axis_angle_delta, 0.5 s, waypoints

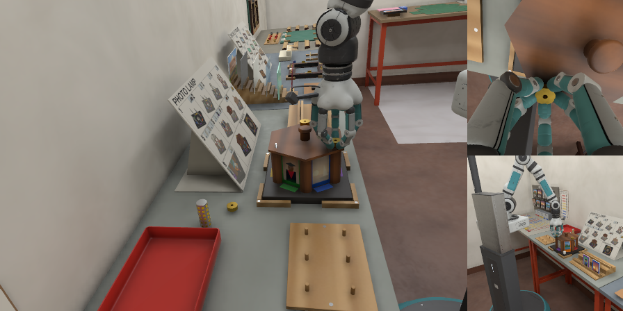R 316 -252 135, 0 1 -100, -86 -52 0, 21, tips 0 -17 146, 17 -5 146, 11 16 146, -11 15 146, -17 -7 146. Base. Camera 617 399 502, -8 -87 -48, -98 16 -12

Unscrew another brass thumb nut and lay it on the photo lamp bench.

position: 0.0 0.0 0.1; rotation: 0.00 -0.01 1.00 60.2; gripper: 0.6; thumb: 0.0 1.3 -0.7; index: -1.7 0.3 -1.0; middle: -1.0 -1.5 -1.0; ring: 1.2 -1.4 -1.0; little: 1.7 1.0 -1.1
base: 0.0 0.0 0.0
